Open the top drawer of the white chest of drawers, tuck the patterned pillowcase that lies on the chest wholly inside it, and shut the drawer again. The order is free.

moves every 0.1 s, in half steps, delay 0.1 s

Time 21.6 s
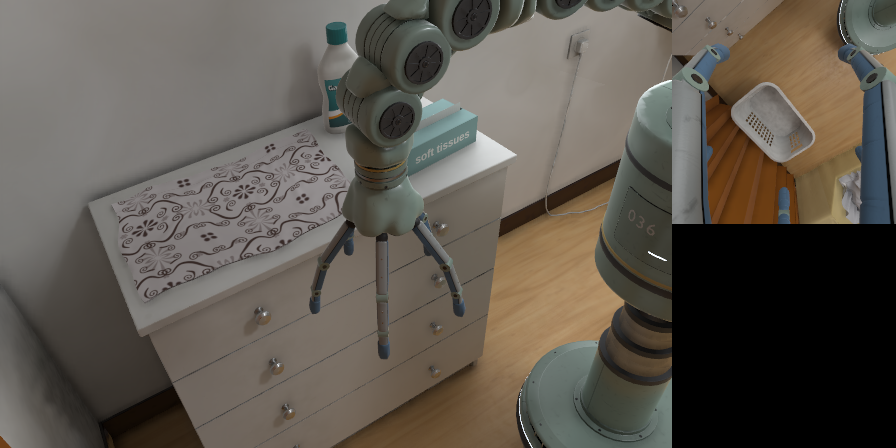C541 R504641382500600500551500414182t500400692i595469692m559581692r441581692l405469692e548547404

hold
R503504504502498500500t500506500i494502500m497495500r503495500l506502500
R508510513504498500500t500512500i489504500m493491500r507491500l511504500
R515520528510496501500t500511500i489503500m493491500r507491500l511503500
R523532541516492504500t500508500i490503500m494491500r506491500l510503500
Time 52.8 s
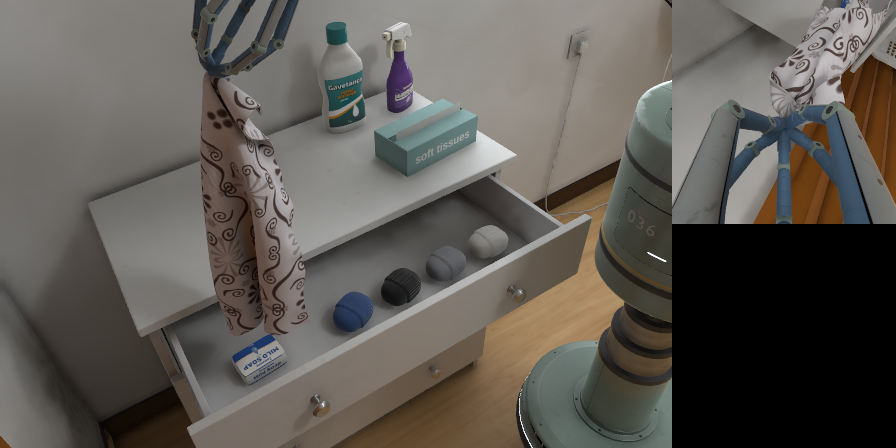C541 R454570415435576490504490401000t500492689i509497689m504505689r498503687l495498688e555523432

R500510500500500498500
R500522500502500496500
R498546500503500494500
R498566500501500490500
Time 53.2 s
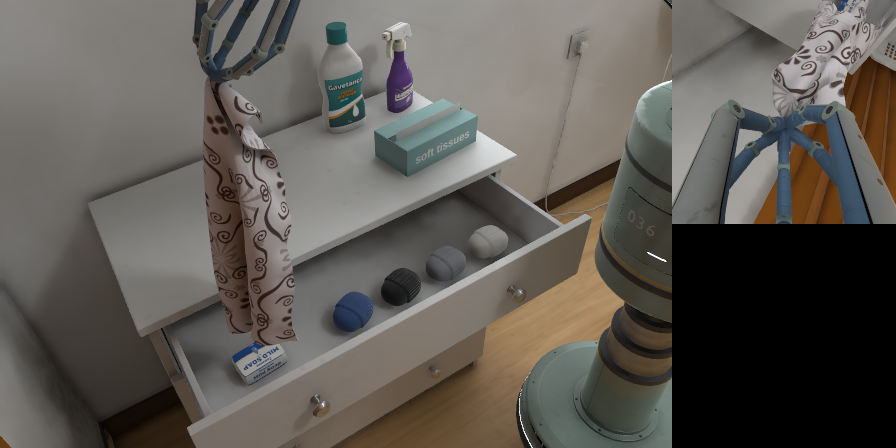C541 R454574415437577490504491400000t500492689i509497689m504505689r498503687l495498688e554525432

R498586500502500486500
R496600500502500484500
R496602498502500486500
R498604500502500486500e465558504
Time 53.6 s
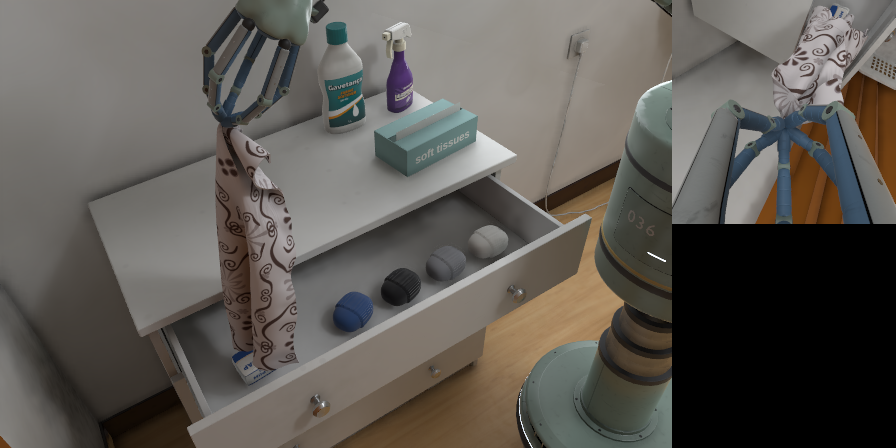C541 R454593415445583491503492400000t500492689i509497689m504505689r498503687l495498688e547534431

R498606500502500484500e466564502
R498604504502500484500e466564500
R504602500502500486500e468562502
R507600507502500486500e480554501
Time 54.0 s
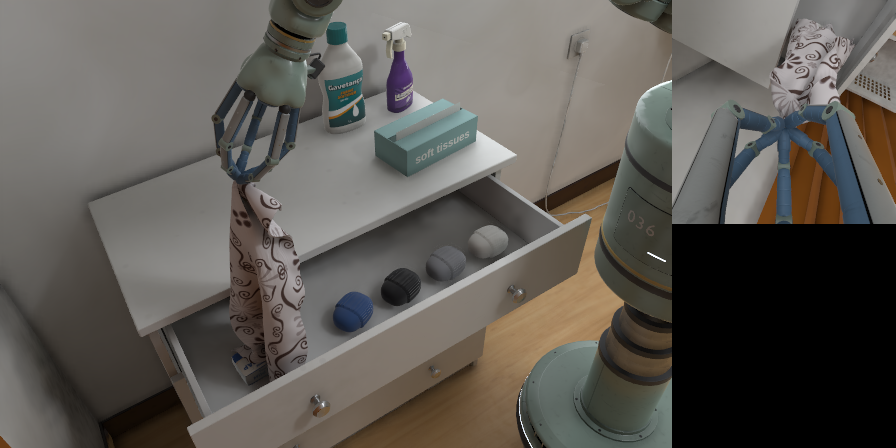C541 R454617415455589493502493400000t500492689i509497689m504505689r498503687l495498688e540548432

R513602510504500486500e480552499
R517602510503500488500
R520598515501500490500
R522598517501502490500
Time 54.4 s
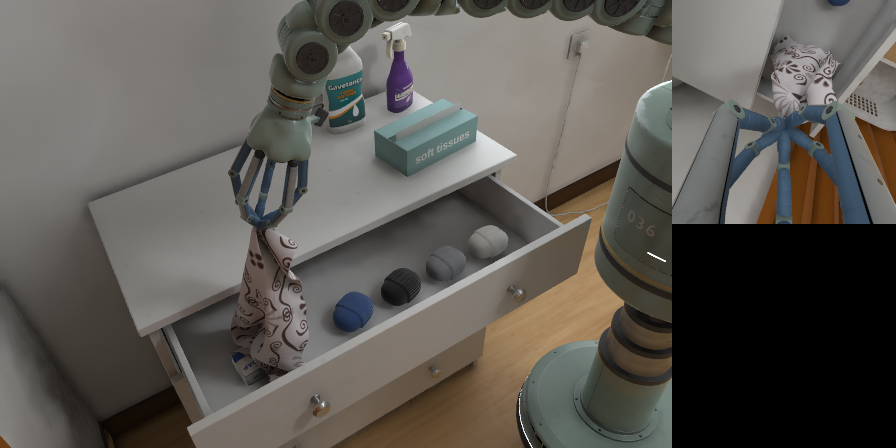C541 R458640417464593495502495400000t500493689i509497689m504505689r498503687l495498688e536559432

R526602517501502488500
R524600515501500488500
R522598515503500488500
R524598515503500488500
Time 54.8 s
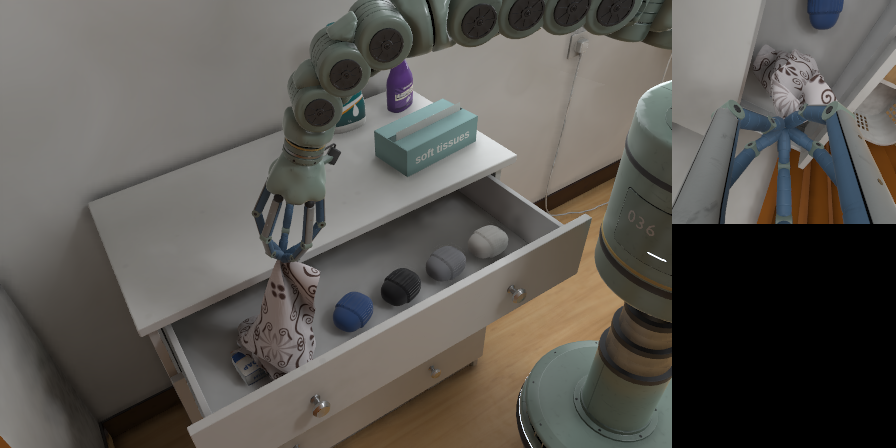C541 R463662421472596496501496400000t500493689i509497689m504505689r498503687l495498688e533571433

R526600515501500488500
R524598517501500490500
R522598515501500490500
R521594513503500492500
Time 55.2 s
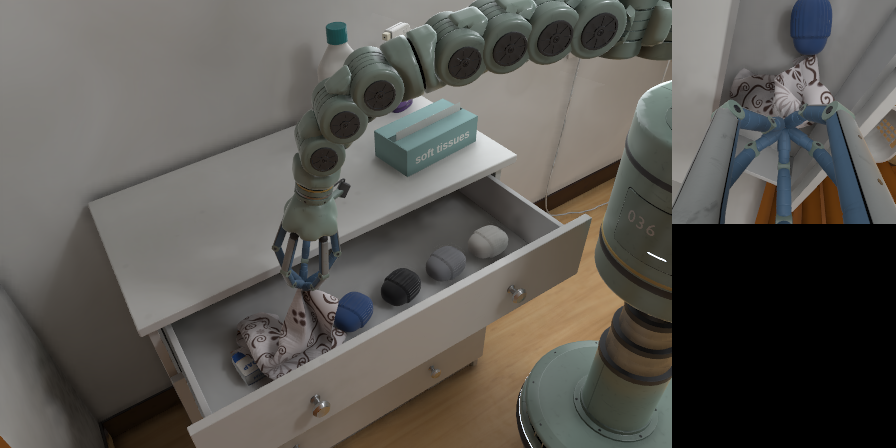C541 R469684424481598498500498400000t500493689i509497689m504505689r498503687l495498688e531586435

R519588510503500494500
R517578510500500496500
R511566507
R507554507
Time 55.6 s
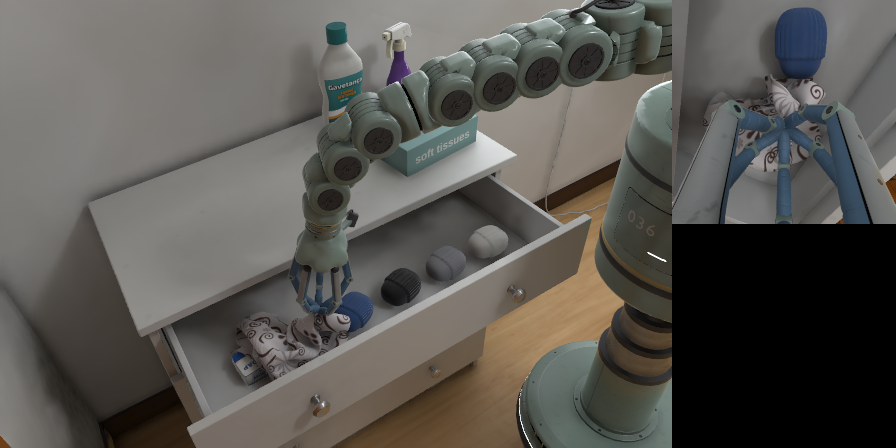C541 R473703426485599498500498400000t500493689i509497689m504505689r498503687l495498688e530601436

R506538503
R504524500
R500510500
hold
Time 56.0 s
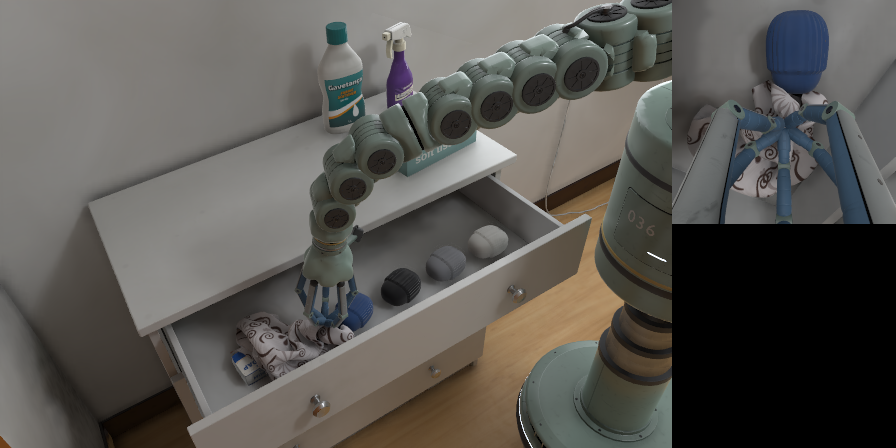C541 R474710427485599498500498400000t500493689i509497689m504505689r498503687l495498688e530606436

R500500500
hold
Rm472461468
Rt500523487i464512479m479471479r518476483l531510482
Rt500503497i489504495m495493495r503496498l506502497
Rt500489502i508497502m507509502r491512504l488496503
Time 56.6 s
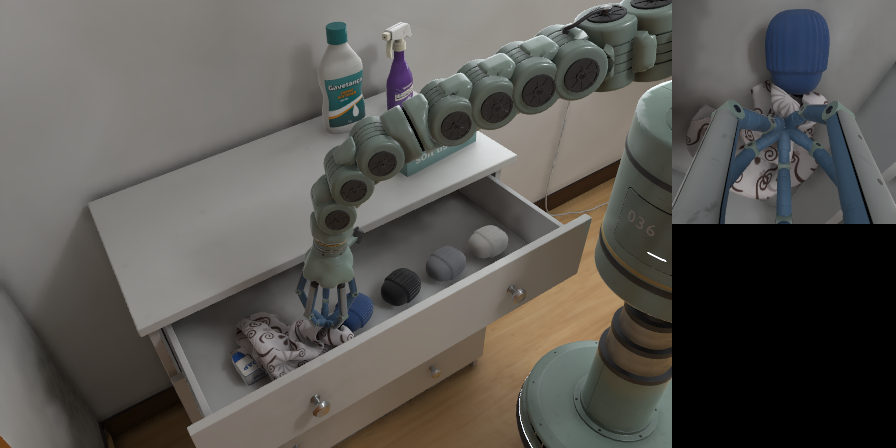C541 R474710427485599498500499400000t500492689i509497689m504506689r498503687l495498688e530605436

Rt500487502i510497502m508512502r490514504l487496503
Rt500487503i511497502
Rt500496501i505498501m503504501l495498501
Ri501500500
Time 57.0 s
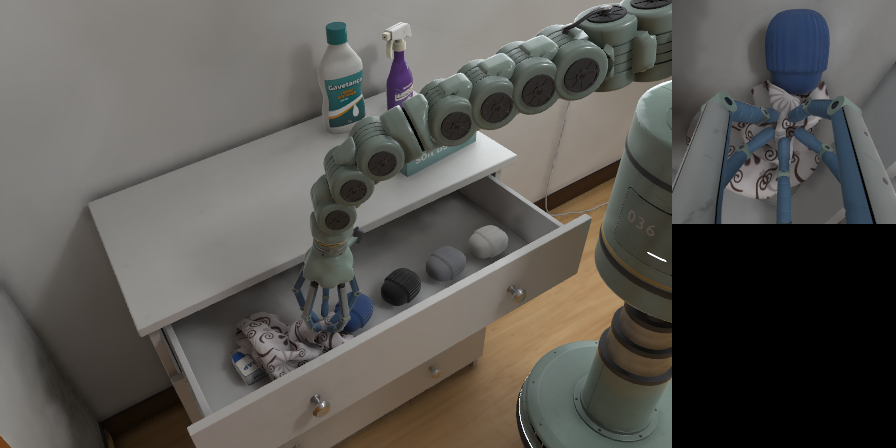C541 R474710427485599498500498400030t500478692i520493692m512517691r488516691l482494691e530605436

hold
R500494500t500501500
R502486500502500500500t500498500i502499500m502502500r498503501l497499501
R504470499504500502500t500494499i506498500m504505500r496506500l493498500
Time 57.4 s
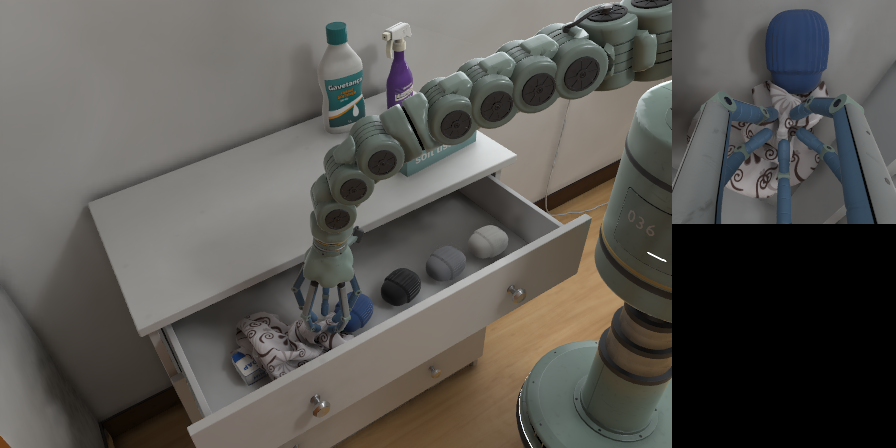C541 R474708427485599499500499400031t500478692i521493691m513517691r487517691l480493691e530603436

R508450497506500503500t500494500l494498500
R513426496508502503500
R515412494510504503500t500499500
R524412485512504503500
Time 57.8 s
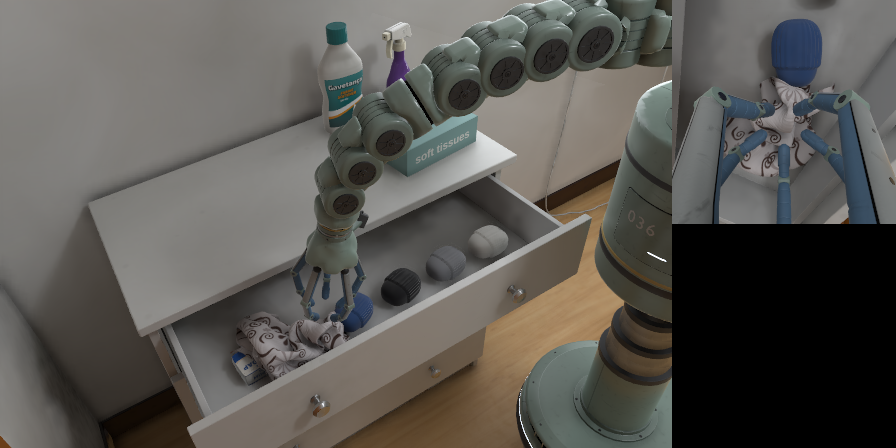C541 R477694427481598504499504400042t500473692i526492692m516522691r484522691l474492691e533585431

R533422476514504504500t500504500i497501500m498498500r501498500l502501500
R547446460519504506500t500509500i492503500m495493500r504494500l508503500
R561470447523504507500t500512500i488504500m493490500r506491500l511504500
R571492434525504509500t500510500i489504500m493491500r507491500l511504500
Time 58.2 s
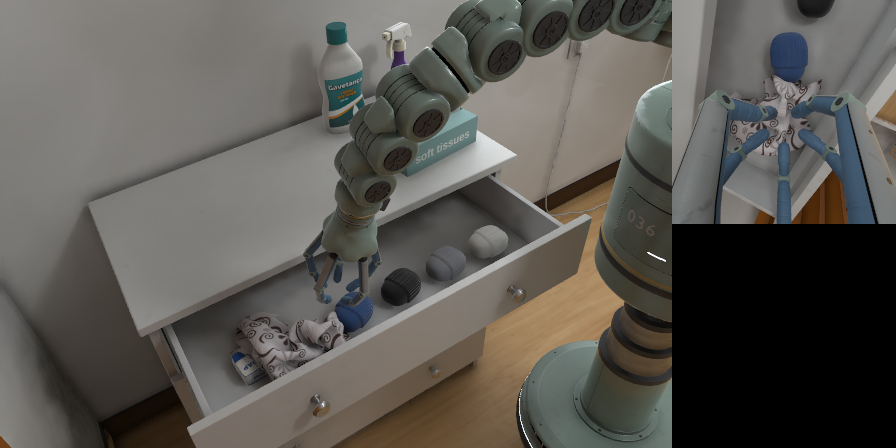C541 R487682419476596518496517402026t500482691i518494692m511516692r488517691l481494691e542570415

R574506427527506511500t500505500i495502500m497496500r503497500l505502500
R580522427529508512500t500503500i497501500m498497500r503496500l503501500
R575530431527508511500t500504499i495502498m497496498r503496499l505501498
R565548446527506511500t500509497i488504495m493490495r507490496l512504495
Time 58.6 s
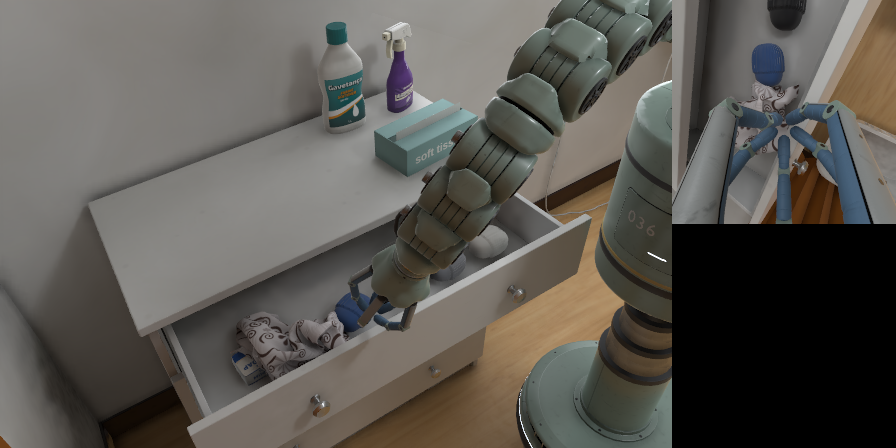C541 R503684405469587538489536407011t500489691i511496691m507509691r493510691l488496691e558576392

R551564460527506511500t500499500i501500500m500501500r500500501l500500501
R535582474525508511500m502503502e512616453
R526594489525506511500
R518592498523504511500
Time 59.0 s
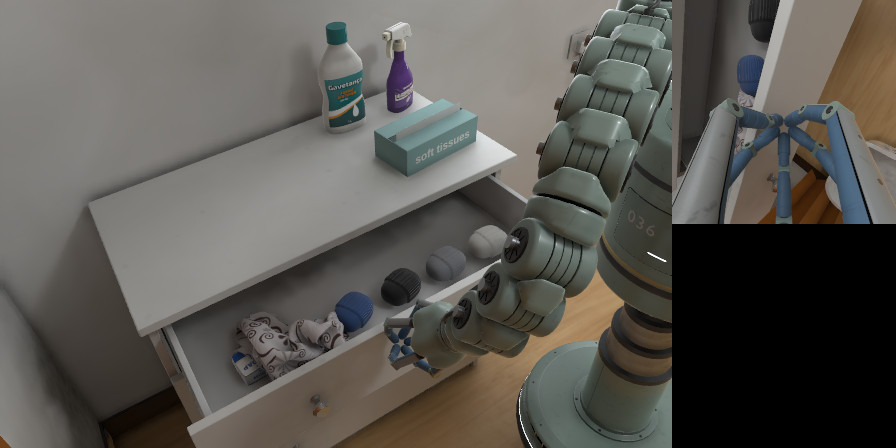C541 R511701401464575556481552417012t500488691i511496691m507510691r493510692l489496692e562601381

R512578503517504510500
R508554503513502508500e515568460
R503532504507500505500e511536461
R504514500504500502500
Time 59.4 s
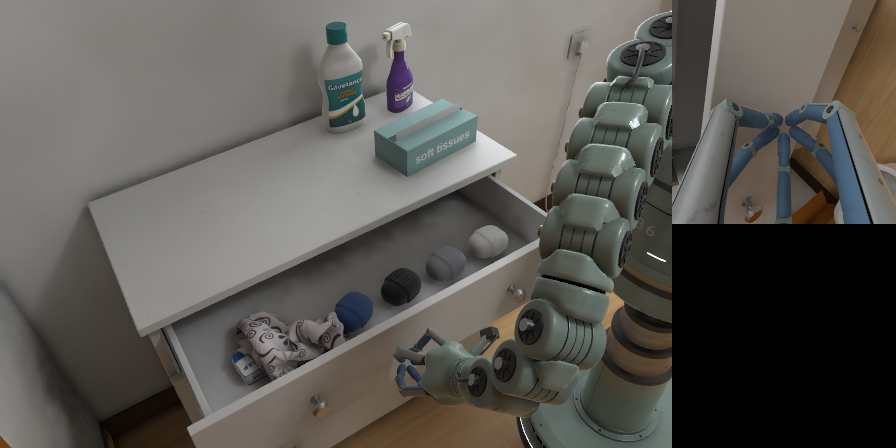C541 R513713402462567564475560423012t500488691i512496691m507510691r493510692l489496692e564619375

hold
R500498498
hold
hold
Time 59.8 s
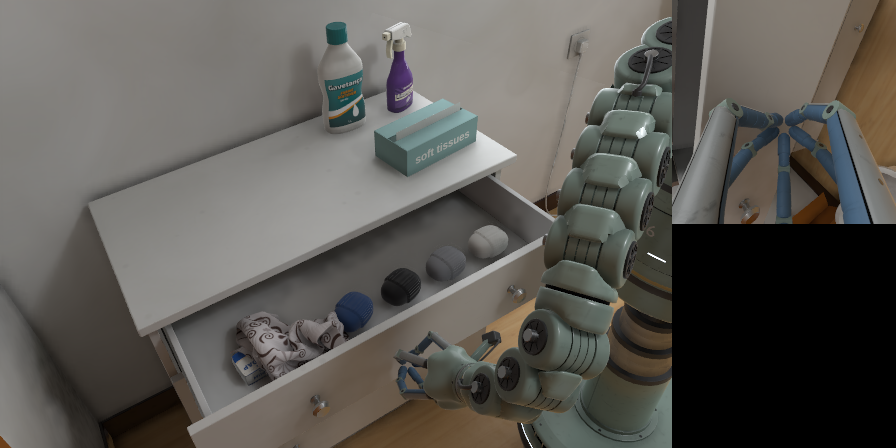C541 R513713402461566564475560424012t500488691i512496691m507510691r493510692l489496692e565619374

hold
R495502509
R490502519e492492503
R482500528e488484502
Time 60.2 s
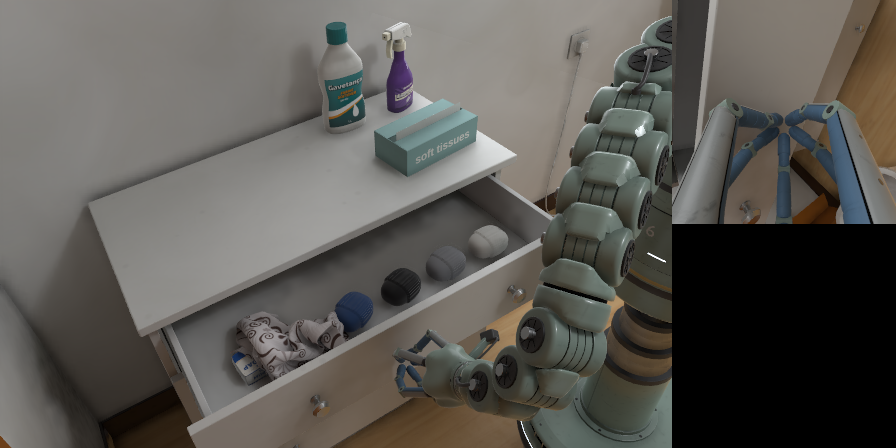C541 R512713404461566564475560424012t500488691i512496691m507510691r493510692l489496692e564619375

R477498537
R469500553
R461500570l496499501
R451500585t500495503
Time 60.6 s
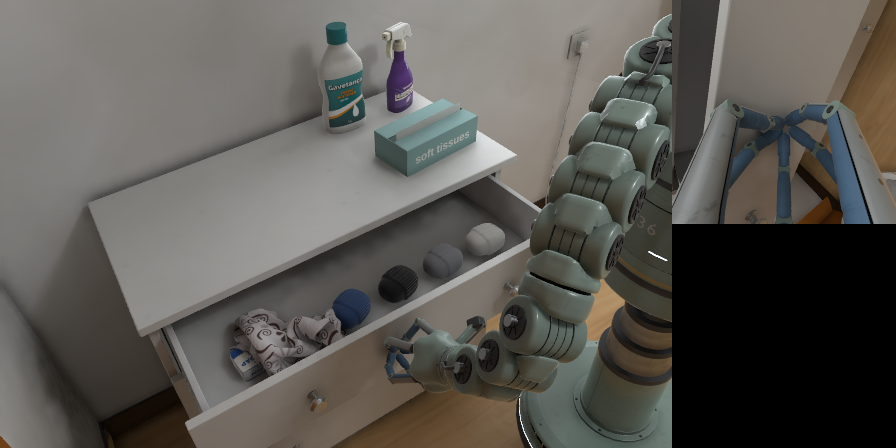C541 R506713413461566564476560423010t500491689i512496691m507510691r493510692l493498690e559617379

R451500587l494498502
R451500585t500494503l493498503
R453500585t500493503l493498503
R453498585l493498503
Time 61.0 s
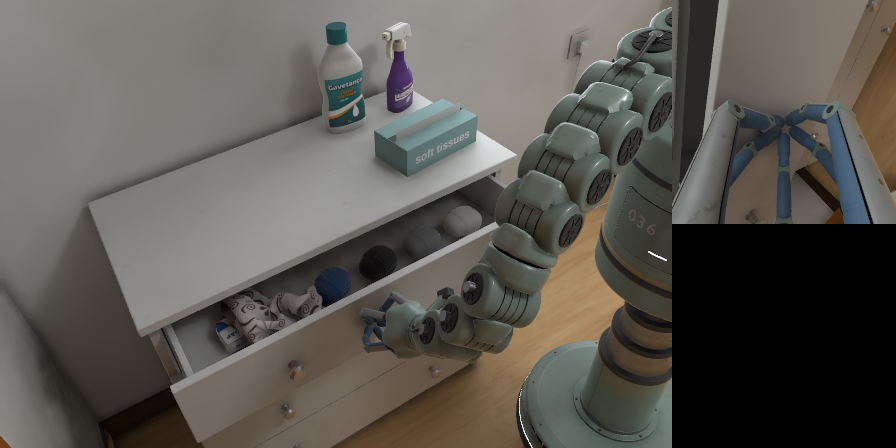C541 R496713430461566564476560423010t500491690i512496691m507510691r493510692l491497690e551616390

R453498585t500492503l492497503
R453498585500500500500
R453498583t500492503l491497503
R458498575t500491503
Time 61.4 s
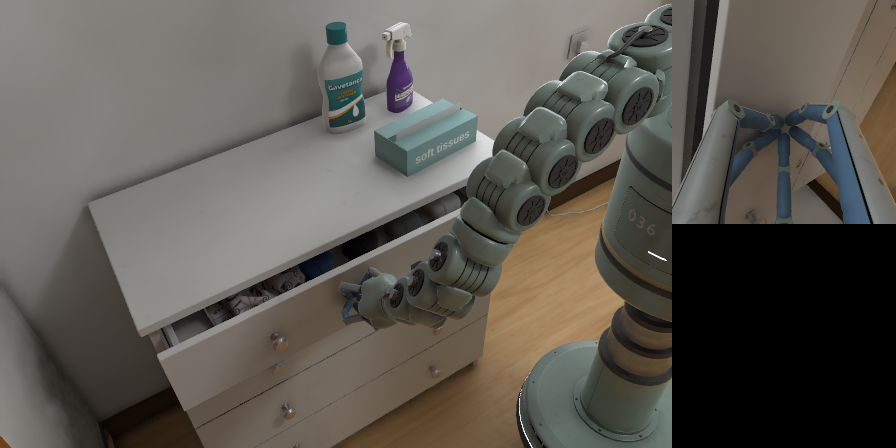C541 R487713446461567564476559423010t500490691i512496691m507510691r493510692l491497691e544616402

R466500564t500491503l491497503
R473500551
R479498540t500493502
R484498528
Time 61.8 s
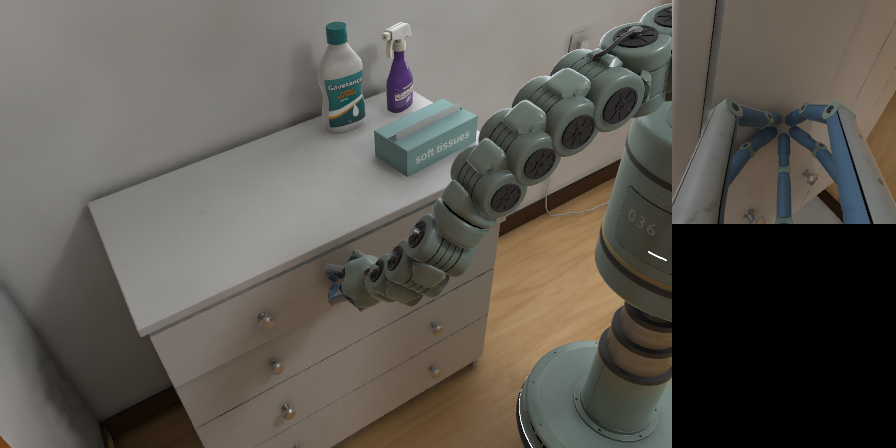C541 R481713457462567564476560423014t500485692i512496691m507510691r493510692l485495693e541617410

R488498519t500496501
R490498513t500501500l502501499
R490498513t500501500l502501499
Rl501500500
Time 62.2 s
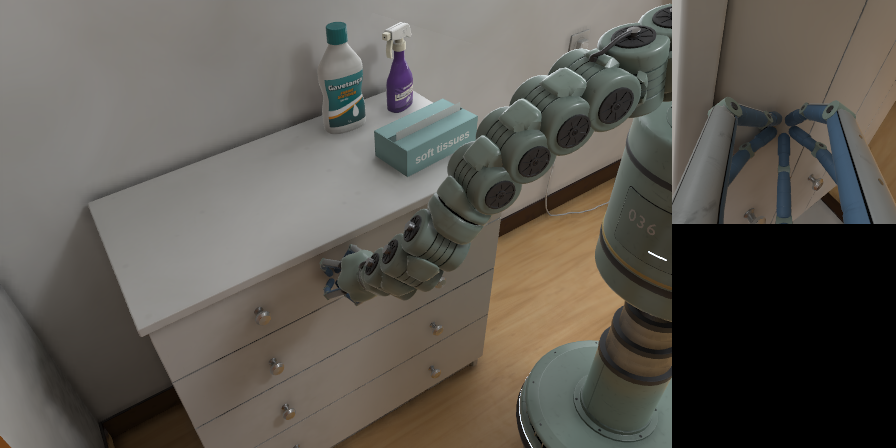C541 R480713459461567564476560423012t500488691i512496691m507510691r493510692l488496691e540618412

R495500509
hold
R495500507t500496502l497499502
R495498505
R500492500t500495502
R505480489t500495502l496499502
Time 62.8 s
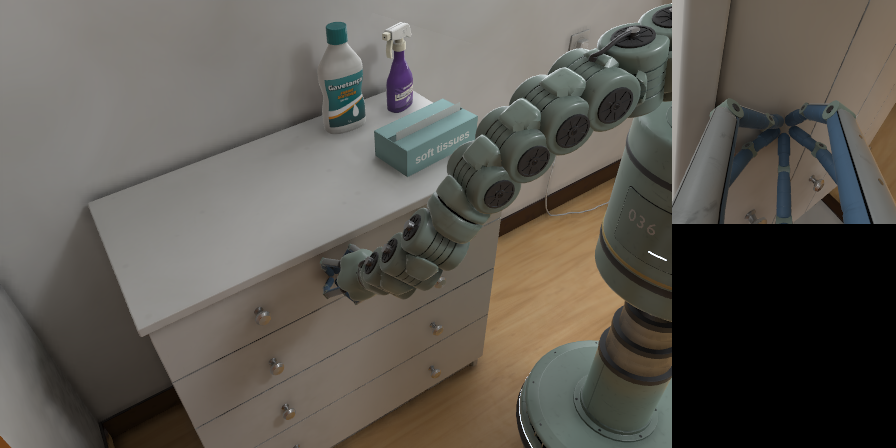C541 R480713459461567564476560423011t500489691i512496691m507510691r493510692l490497691e540617412

R518462468t500495502
R531448447t500497501i503499501m502502500r499502500l497499500
R538436436t500494499i508497500m505507500r495507499l494498499
R540432435t500490499i512496500m508511500r492511500l489496499
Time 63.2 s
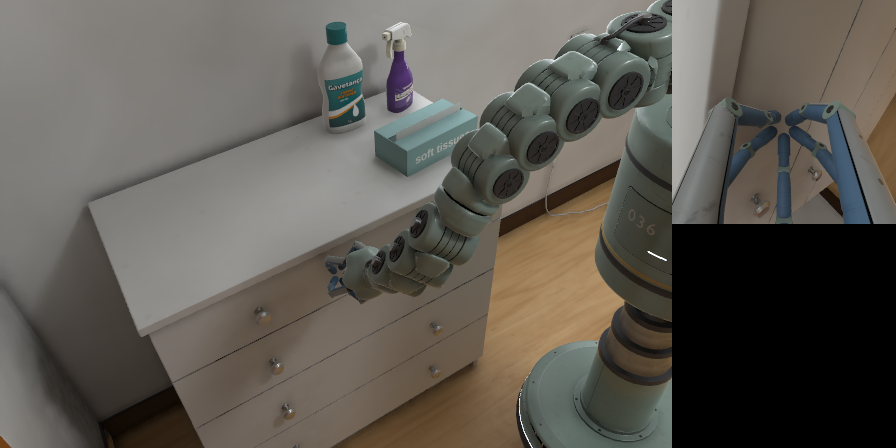C541 R484704451460566563476559423017t500483693i513496692m508511691r492511692l485495692e543604404

R534438442t500486499i515495500m510513500r490513500l486495499
R530452453t500485499i516495500m510514500r490513500l484495500
R518464466t500484500i516495500m510514500r490514500l484495500
R513478479t500484500i516495500m510514500r490514500l484495500
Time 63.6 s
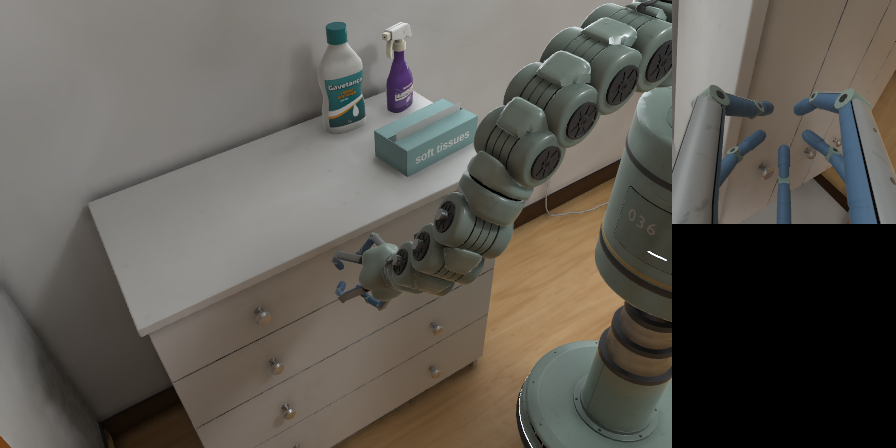C541 R491691439460566563476559423057t500465691i532489691m520528692r480528691l467489692e548593395

R507492491t500484500i516495500m510514500r490514500l484495500
Rt500487500i513496500m508511500r492511500l487496500
R500500500
hold
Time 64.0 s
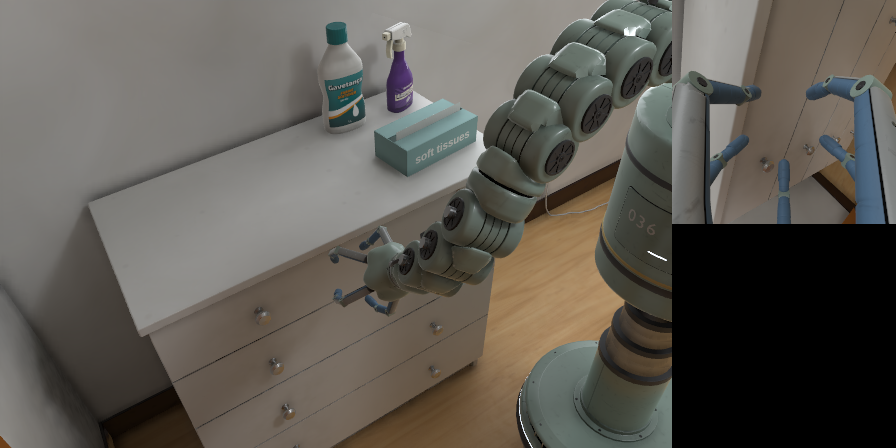C541 R492690438461567564476559423097t500445692i551483691m532544692r468544692l448483692e548592394

hold
hold
Ri501500500
hold
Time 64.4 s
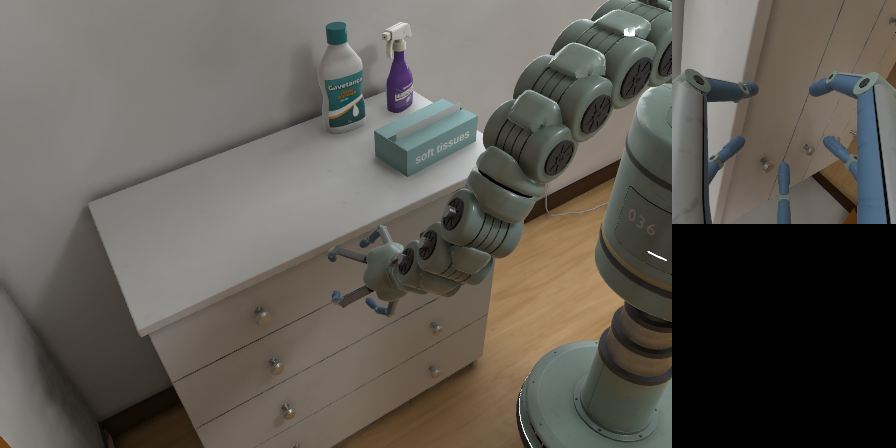C541 R492690438461567564476560423100t500444692i553483691m533545692r467545692l447483692e548592394

hold
hold
hold
hold
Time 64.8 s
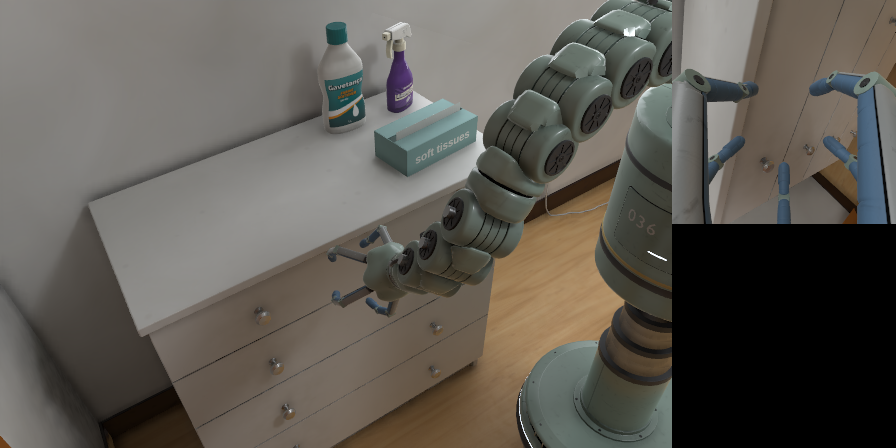C541 R492690438461567564476560423100t500444692i553483691m533545692r467545692l447483692e548592394

done
